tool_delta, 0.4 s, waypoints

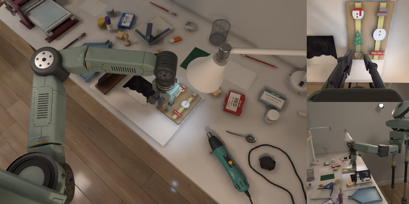R 15 817 428, 0 100 0, 75 1 -66, 33. Base. Camera 1635, -4 88 47, 100 4 0

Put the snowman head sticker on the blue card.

R501500515500500500500 B500500500
